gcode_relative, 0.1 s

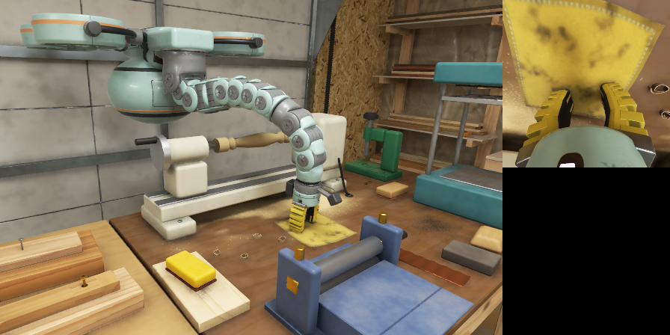R 693 112 17, -10 6 -99, 24 -97 -8, 41. Camera 1260 -514 405, -76 59 -28, 61 79 3

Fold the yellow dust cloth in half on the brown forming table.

G91 G1 X1.3 Y4.8 Z10.0 A0.0 B0.0 C-1.0 S39.8
